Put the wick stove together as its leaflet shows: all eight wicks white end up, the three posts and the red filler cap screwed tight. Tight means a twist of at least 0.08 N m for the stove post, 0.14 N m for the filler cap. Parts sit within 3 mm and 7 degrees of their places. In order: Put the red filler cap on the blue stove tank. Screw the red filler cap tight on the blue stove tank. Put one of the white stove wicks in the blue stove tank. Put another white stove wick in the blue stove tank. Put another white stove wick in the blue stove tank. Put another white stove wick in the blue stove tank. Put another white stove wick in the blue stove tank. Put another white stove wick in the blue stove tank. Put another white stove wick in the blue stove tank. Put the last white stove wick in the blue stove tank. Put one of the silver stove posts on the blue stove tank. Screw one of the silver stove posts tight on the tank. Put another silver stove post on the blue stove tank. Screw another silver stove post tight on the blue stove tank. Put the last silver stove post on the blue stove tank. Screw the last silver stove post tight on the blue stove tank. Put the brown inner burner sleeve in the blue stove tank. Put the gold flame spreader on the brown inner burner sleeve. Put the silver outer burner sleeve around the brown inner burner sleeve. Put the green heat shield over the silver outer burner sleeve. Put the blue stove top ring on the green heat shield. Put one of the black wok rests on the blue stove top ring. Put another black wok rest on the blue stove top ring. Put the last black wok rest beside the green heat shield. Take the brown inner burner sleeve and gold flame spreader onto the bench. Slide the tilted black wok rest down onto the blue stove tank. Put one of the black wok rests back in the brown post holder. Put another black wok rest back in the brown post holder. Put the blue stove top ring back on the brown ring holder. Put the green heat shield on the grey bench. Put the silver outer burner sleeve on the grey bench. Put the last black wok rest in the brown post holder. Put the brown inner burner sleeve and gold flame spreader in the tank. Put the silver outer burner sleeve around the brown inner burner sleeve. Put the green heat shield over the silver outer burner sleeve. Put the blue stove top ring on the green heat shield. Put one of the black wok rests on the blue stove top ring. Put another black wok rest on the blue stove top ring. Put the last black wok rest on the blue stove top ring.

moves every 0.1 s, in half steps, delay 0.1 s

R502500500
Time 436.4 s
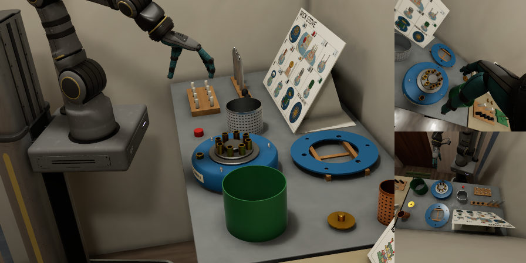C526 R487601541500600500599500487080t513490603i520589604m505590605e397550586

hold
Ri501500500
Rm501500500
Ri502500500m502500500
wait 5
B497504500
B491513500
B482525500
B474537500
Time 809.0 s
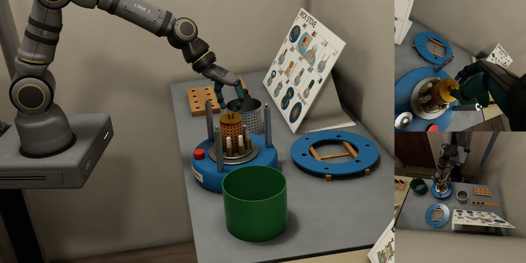C526 R509627548501600500589499454022t513522605i520557605m505557605e415545553

R496494568493494487500
R496508591492492483500
R495518607490492480500
R496530619489490478500
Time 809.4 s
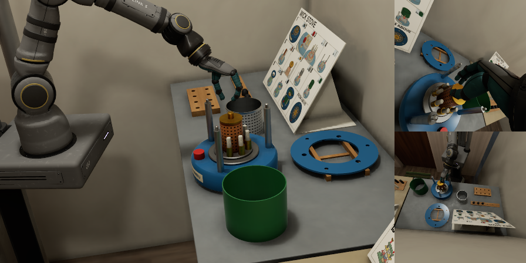C526 R509626561509599496590490457022t513522605i520557605m505557605e413544556

R495538626489490476500
R495544627491490475500
R495548626490490473500
R494546620493490475500
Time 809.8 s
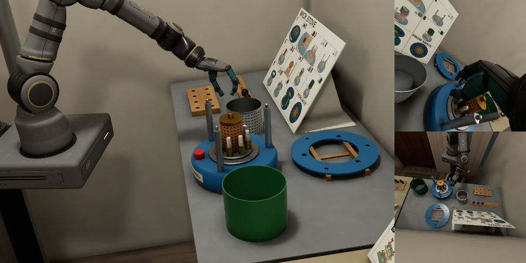C526 R508633583524597490590474464022t513522605i520557605m505557605e415547567

R495544613493490477500
R495540597494492481500
R496536578494494483500
R498532551498496488500
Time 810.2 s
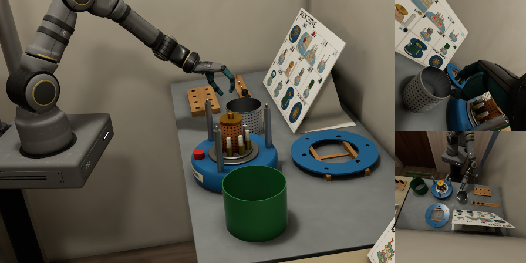C526 R508640603537592487587461470022t513522605i520557605m505557605e418555579

R498528529498496492500
R500518512
R501512504
hold
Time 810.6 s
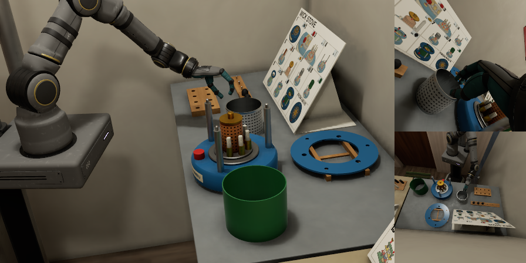C526 R508645608542590487586456473022t513522605i520557605m505557605e419560585

hold
hold
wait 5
R498508498
R496518499
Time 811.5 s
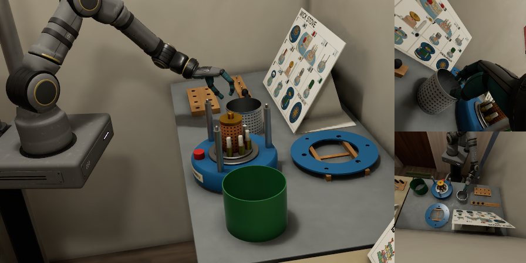C526 R508645608542590487586456473022t513522605i520557605m505557605e419560586

R496530499
R498536498
R500538498
R500534498502500498500t500504500i500498500m500497500
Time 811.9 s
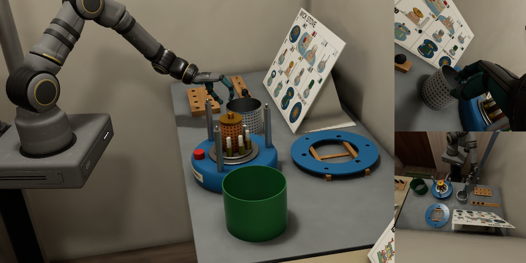C526 R507651608542590487586456473022t513522605i520557605m505557605e420563587

R500528498t500506500i500496500m500495500
R500520498t500506500m500495500
R502512498t500506500i500496500m500495500
Rt500506500i500496500m500495500
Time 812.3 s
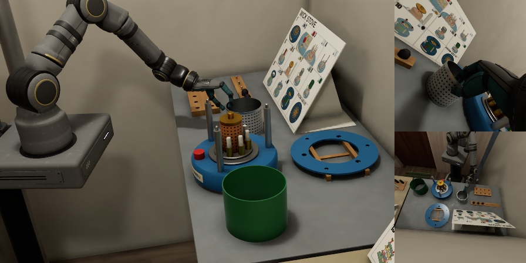C526 R507656609542590487585456473012t513528605i520553605m505552605e421566590

Rt500505500i500496500m500495500
Rt500506500i500496500m500495500
Rt500505500i500496501m500495500
Rt500502499i500495500
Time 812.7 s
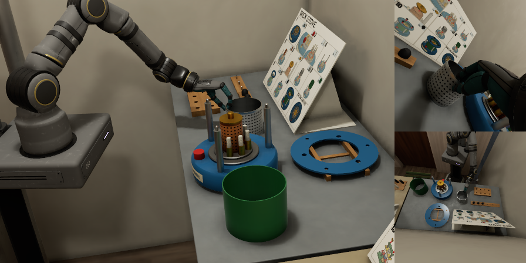C526 R507656608542590487585456473002t513533605i520549605m506547606e422566590

Rt500501499i500494500m500500499
Rt500507498i499497499m500496498
Rt501515496i498495498m499494497
Rt502521492i498493496m499491496
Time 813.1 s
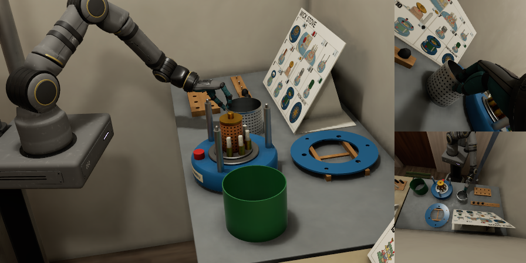C526 R507656608542590487585456473000t512533605i520546606m506546606e422566590

Rt502516494i499494497m499492496
R500498498i499493497
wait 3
R500492498
R500486498
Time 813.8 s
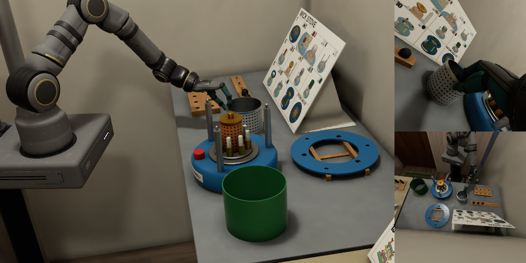C526 R507656608542590487585456473000t513536605i521547605m506546606e422566590

R500478498
R502474498
R502470498
R500468498t502515494i498492497m499491495
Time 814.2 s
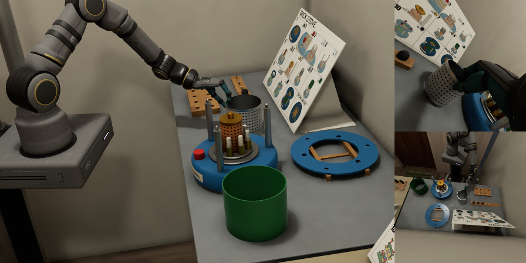C526 R507653608542590487585456473000t513536605i521547605m506546606e421564589

R500472498t502517493m499490495
R500478498t502519492i497491496m499489494
R502486498i497490496
R500490498
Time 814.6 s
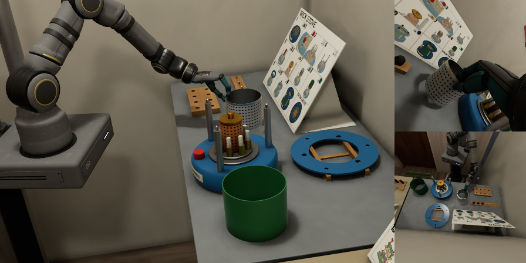C526 R507649608542590487585456472000t513536605i520547605m506546606e420562587

hold
hold
hold
R500488492500506500500
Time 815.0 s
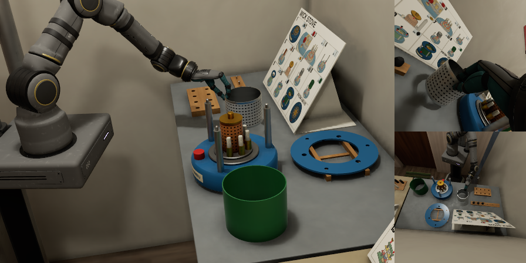C526 R507647608542590487585456473000t513536605i519546605m507546606e419561586

R499476486500510500500
R498462478500516500500
R496452472498520500500
R495444466498524500500
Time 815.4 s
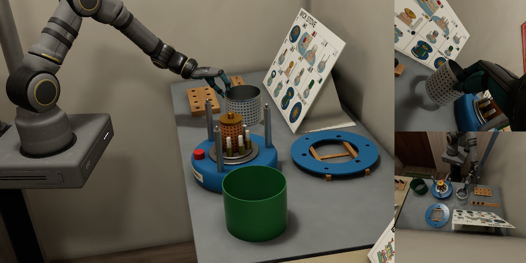C526 R507644607541590485584456468000t513536605i519546605m507546606e419560585

R496434460498528500500
R496422452498532500500t503519492i499492497m497488494
R497414445498536500500
R496406442498540500500
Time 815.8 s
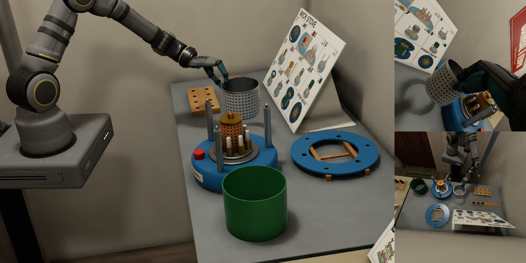C526 R506633600538590478578456456000t513536605i520546605m507546606e417555581

R498406439498542500500
R498408441498540500500
R501416445498538500500
R502430451498534500500
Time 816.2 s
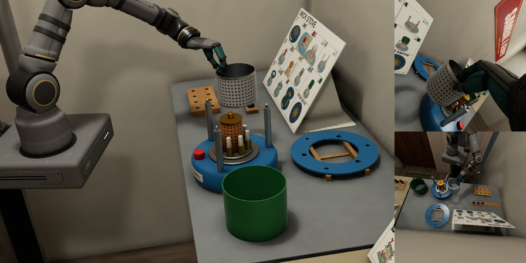C526 R505617589531590469565456438000t513536605i520547605m505545606e415551576

R503444454498530500500
R503464454498528500500
R503480453498528500500
R502492449498530500500
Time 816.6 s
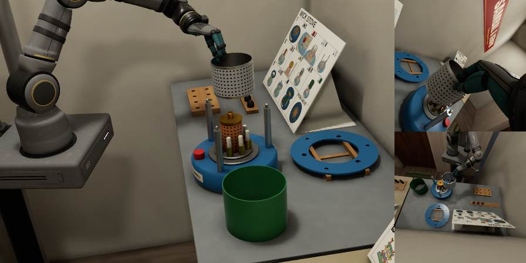C526 R505607581524590463552456427000t513536605i520547605m505545606e416551575

R505498444498532502500
R504502442498534502500
R504504442500534502500
R504508448500530500500
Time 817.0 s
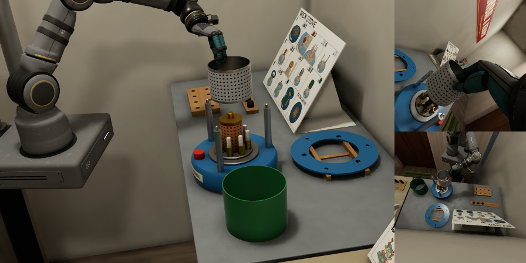C526 R506606572515590458538456419000t513536605i520547605m505545606e420553575

R505512452500526500500
R505524462498520500500
R502534471498516500500
R502536481
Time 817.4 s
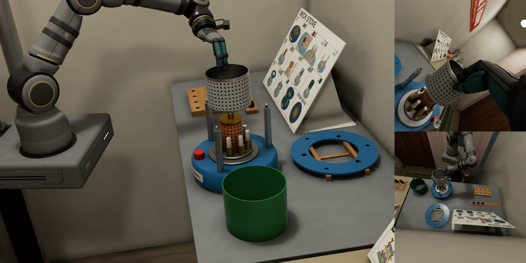C526 R506608563508590456524456413000t513536605i520547605m505545606e424557575

R500528490500504500500
R501518496
R500510498
hold
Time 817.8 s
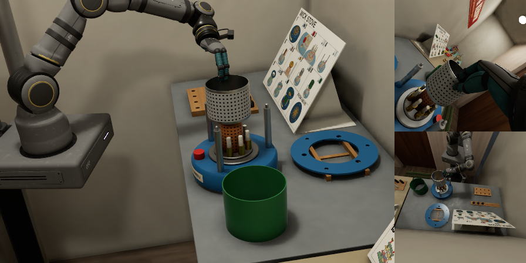C526 R506614561506590456520456413000t513536605i520547605m505545606e426559576

hold
hold
R504506497502500500500
R506514499
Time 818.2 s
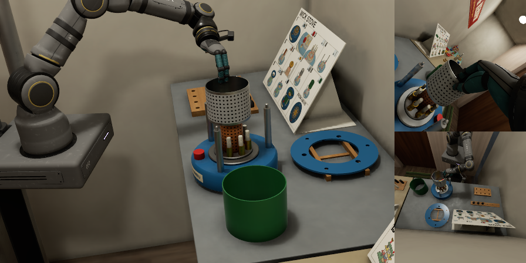C526 R506615561506590456520456413000t513536605i520547605m505545606e427559576

R506524499502500500500
R504532499
R500542498
R500550498
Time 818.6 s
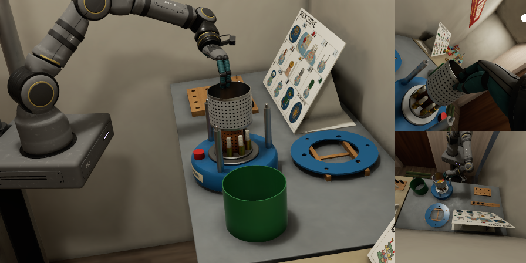C526 R507619561506590457520457412000t513536605i520547605m505545606e428561576

R500558498
R500562498
R500560498
R500552498t501519492m499489494
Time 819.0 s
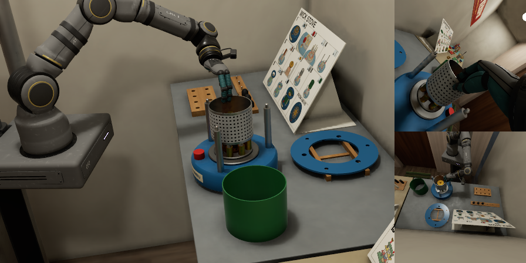C526 R507630561506590457520457412000t513536605i520547605m505545606e430564578

R500544498
R500536498
R500528498
R500520498
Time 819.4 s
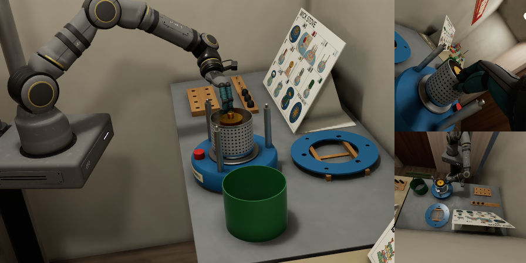C526 R507638561506590457520457412000t512536605i520547605m505545606e432568580

hold
hold
hold
R500500500t501514494i499494497m499491495
R498500502t500505498i500498499m500497498
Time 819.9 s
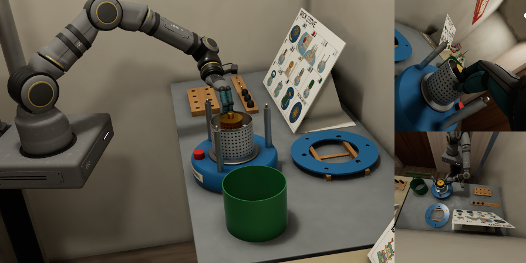C526 R507640561506590457520457412000t512536605i520547605m505545606e433569580

Rt500499500i500501500m500501500
R498500502t500499500i500501500m500501500
R500500500t500498500i500502500m500502500
Rt500498500i500502500m500502500
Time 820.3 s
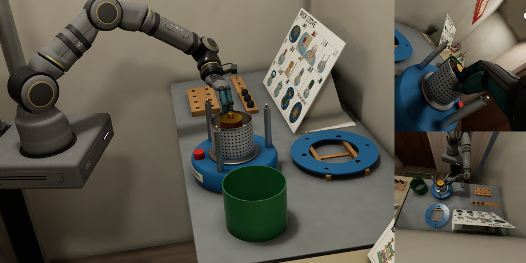C526 R507640562506590457520457412001t512534605i521549606m505548606e433569580

Rt500492500i500505500m500505500
Ri500506500m500505499
Rt500495500i499506500m500503499
Ri499501500m500500499
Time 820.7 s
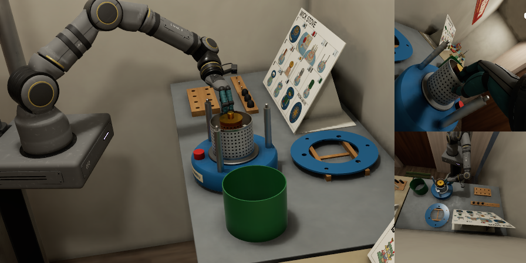C526 R507640562506590457520457412012t512528605i521554606m505552606e433569581

Ri500497500
Ri500496500
hold
R500496498
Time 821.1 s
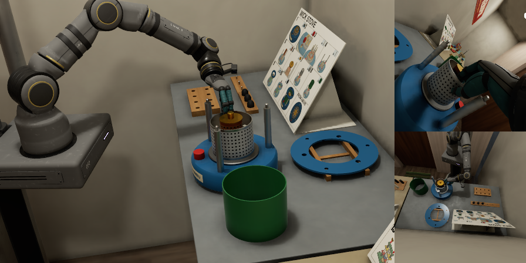C526 R507640562506590457520457412012t512527605i520552606m505552605e433569581

R500482498
R500464498e495482487
R500442498
R501426496
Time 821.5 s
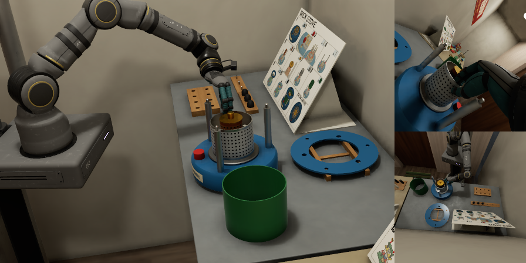C526 R507636562506590457520457412012t512527605i520552606m505552605e432568580

R502406498
R500392498
R500384498
R500382498
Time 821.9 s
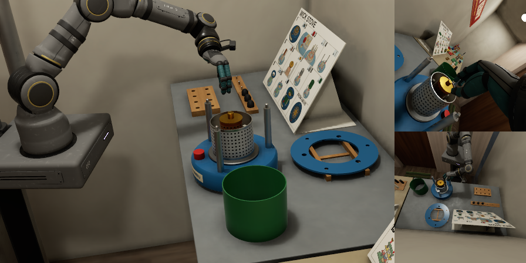C526 R507620562506590457520457412012t512527605i520552606m505552605e429562577

R499390496
R499402496t500498500i500502500m500502500
R499420496t500495500i500505500m500505500
R500438498
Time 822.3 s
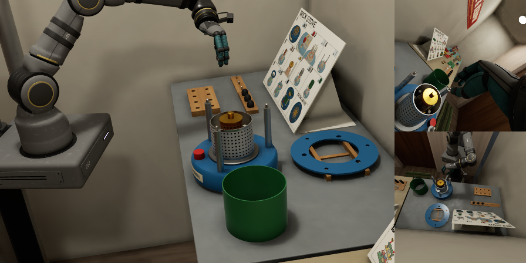C526 R507601562506590457520457412013t512526605i520553606m505553605e425557574

R500462498m500503500
hold
R502496498
hold
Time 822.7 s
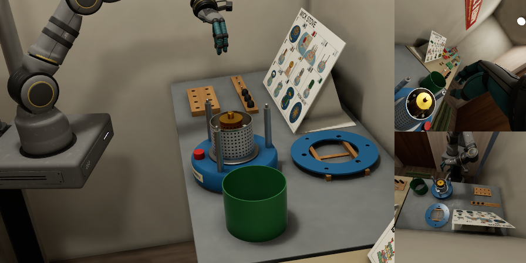C526 R507595562506590457520457412021t512522605i520557606m505557605e424556573

hold
hold
R503502493502498502500
R509510482505494505500
R519522463510488510500
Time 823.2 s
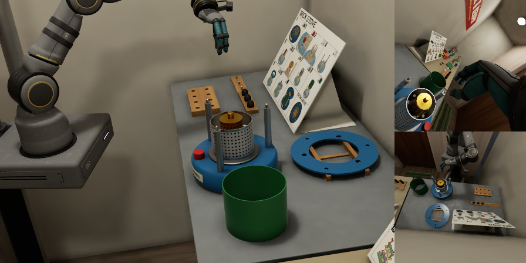C526 R507595562506590457521457412021t512522605i520557606m505557605e424556573

R527538443513480516500
R533550424519472521500
R535560411523464522500
R533566399527458521500
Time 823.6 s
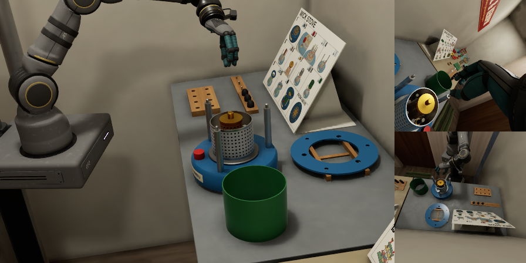C526 R512602552501594466536468413021t512522605i520557606m505557605e425554569

R525568395530452518500
R516566390529446512500
R506560391529444504500
R497550395525442493500
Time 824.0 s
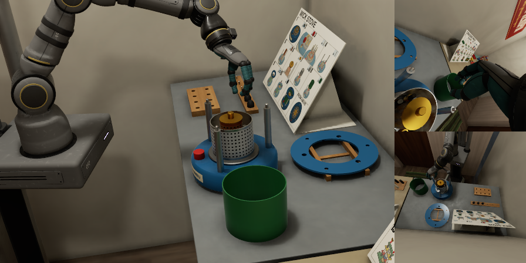C526 R516614535498598482563487423021t512522605i520557606m505557605e424550558

R487536398519444484500
R478520402513448473500
R469504408505454466500
R462490414496460462500
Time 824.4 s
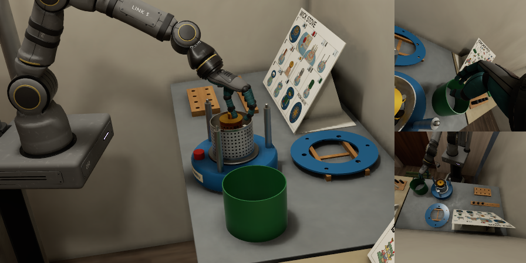C526 R514621517512599494584487447022t512522605i520557606m505557605e417545547

R457480421488468460500
R455472428483476458500e450486477
R455470438482482461500e456488486
R456468444481488465500e463490489
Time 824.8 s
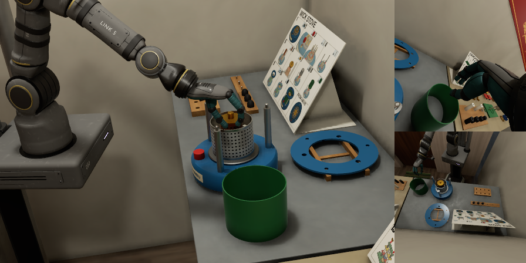C526 R508617504537593492586463465022t512522605i520557606m505557605e407542541

R463472457480494473500e473492495
R471478467483498479500
R482486481489500488500
R490492490
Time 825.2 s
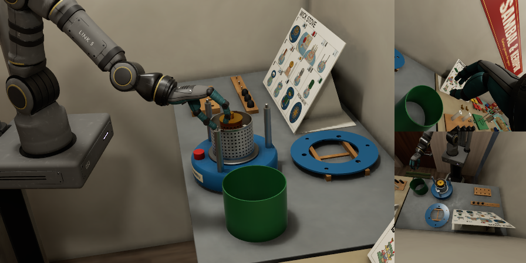C526 R502612496552584484580446474022t512522605i520557606m505557605e402540540

R497498496500500498500
hold
hold
hold
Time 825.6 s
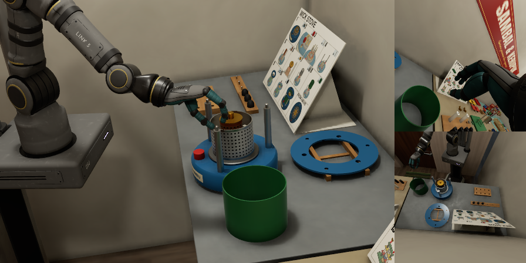C526 R501611495553583483579444474022t512522605i520557606m505557605e401540540

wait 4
R500500502
hold
hold
hold
R502500498
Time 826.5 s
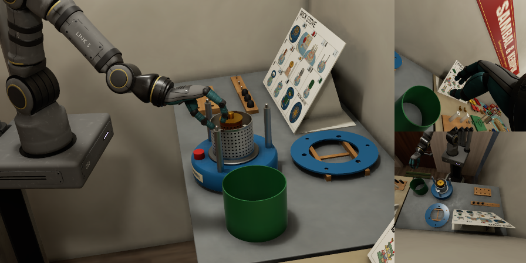C526 R501611496553583483579444474022t512522605i520557606m505557605e401540540

R502508498
R502522498
R500542498
R500560498
R500576498
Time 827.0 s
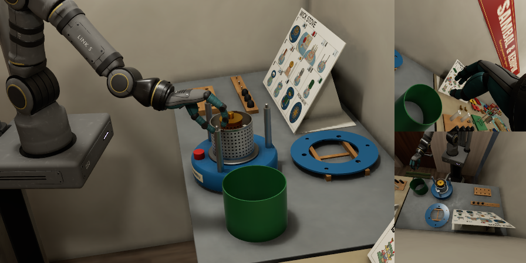C526 R501614495553583483579444474022t512522605i520557606m505557605e403541539

R502586500
R502588500498498500500
R500580498
R500566498
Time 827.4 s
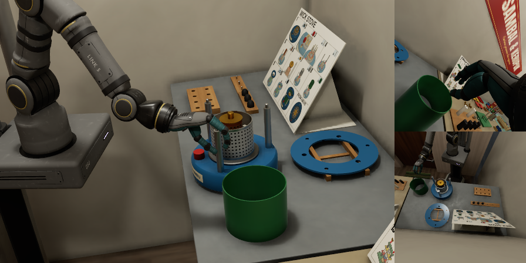C526 R501629495553583483579444475022t512522605i520557606m505557605e412545534

R500548498
R500532500
R500518500
hold
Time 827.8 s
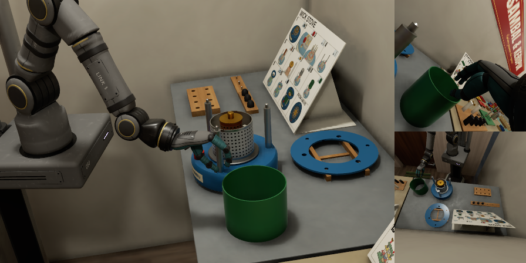C526 R501639495553583483579444476022t512522605i520557606m505557605e419549530

hold
R502500500
hold
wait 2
R500512502
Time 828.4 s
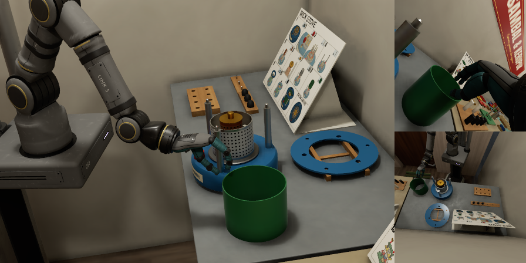C526 R501640495553583483579444476022t512522605i520557606m505557605e419550530

R501528506
R501542506502502500500
R501546504t500505500i500496500m500497500
R500542500t500507500i500494500m500495500
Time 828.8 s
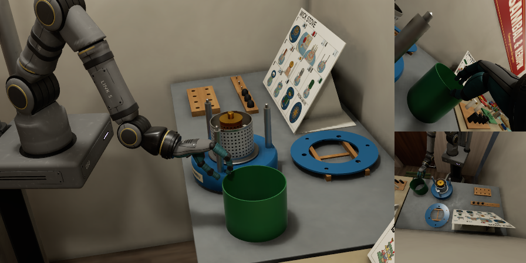C526 R501645496553583483579444475021t512522605i520557606m505557605e422552529

R500532500t500507500i500494500
R500520500t500506500i500494500m500495500
Rt500506500i500494500m500495500
Rt500506500i500494500m500495500
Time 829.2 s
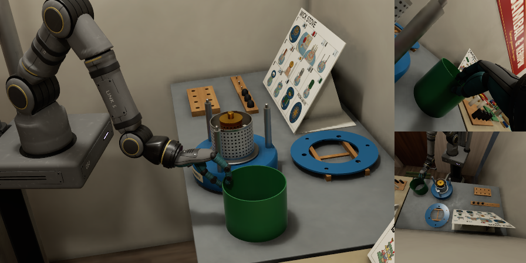C526 R501650496553583483579444474007t512530605i520550606m505551605e426555527

Rt500506499i500493499m500495500
Rt500501499i500498499m500495500
Rm500495500
Rt501508498i498495499m500499499
